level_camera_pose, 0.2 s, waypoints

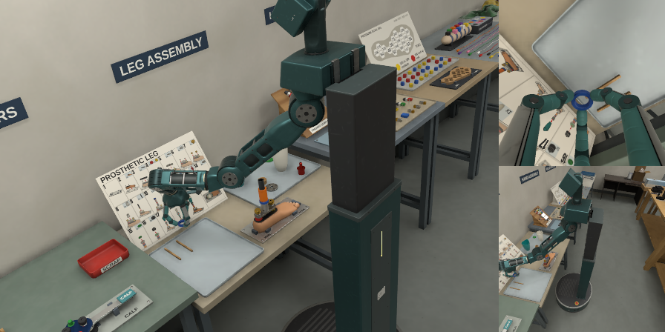R -402 1032 1428, 0 100 0, -37 0 -93, 30, tips 0 -23 152, 21 12 152, -20 12 152. Base. Camera 1119, -7 50 86, 99 14 0
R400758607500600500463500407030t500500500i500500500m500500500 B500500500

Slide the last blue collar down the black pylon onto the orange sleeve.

R399753607500600500463500407016t500507497i490494495m511494495
